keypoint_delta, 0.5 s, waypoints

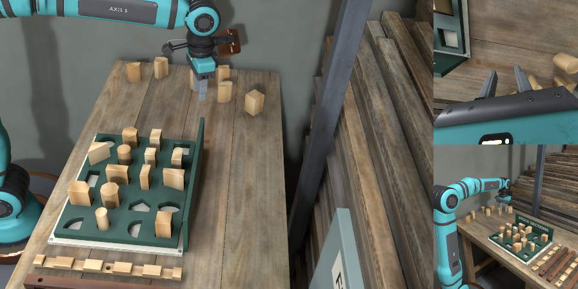R -18 687 987, 0 100 0, -32 0 95, 38. Camera 791, 3 67 75, 100 -4 0

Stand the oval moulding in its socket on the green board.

R574522609508500504491499497
